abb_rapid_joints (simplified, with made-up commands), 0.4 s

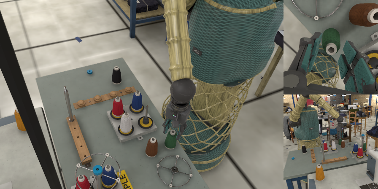R joints 139 -15 44 98 -26 -45 41, 594 257 111, 0 0 -100, 37 -93 0, 45. Torso joints 532. Base. Camera 1147 662 980, -47 -52 -71, -78 62 6
MoveAbsJ [139.2,-15.4,44.4,98.1,-26.1,-45.4,41.0], v10, fine, tool0;
g_MoveTo 44.6;
Set_torso [532.0];
Set_base [0.0,0.0,0.0];

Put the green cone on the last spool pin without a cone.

MoveAbsJ [138.9,-15.6,44.2,98.2,-26.1,-44.8,41.0], v20, fine, tool0;
